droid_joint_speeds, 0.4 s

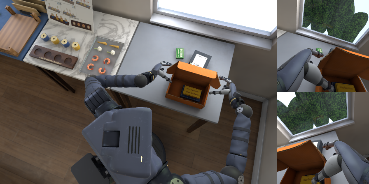R joints 55 31 -56 75 94 -41 26, 643 -37 1017, -19 80 -57, 98 21 -3, 96, tips 15 -12 123, 24 106 124, 6 106 125, -10 40 67, -22 39 60. L joints 3 46 -25 135 -2 -67 120, 499 202 1017, 60 -56 -57, -66 -75 3, 96, tips 15 12 123, 24 -102 126, 6 -106 125, -10 -40 66, -22 -39 59. Torso joints 769. Base. Camera 94 -93 2010, 17 31 -94, 77 -64 -7

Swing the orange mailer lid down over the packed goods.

[0.19, -0.29, 0.04, -0.48, 0.19, -0.29, -0.30, 0.00, 0.000, 0.000, 0.000, 0.000, 0.000, 0.000, 0.000, 0.000, 0.000, 0.000, 0.000, 0.000, 0.000, 0.000, 0.000, 0.21, 0.15, 0.07, -0.20, 0.48, 0.24, -0.15, 0.00, 0.000, 0.000, 0.000, -0.002, -0.002, 0.000, 0.000, 0.000, 0.000, 0.000, 0.000, 0.000, 0.000, 0.000, 0.000, 0.000, 0.000, 0.000, 0.000]
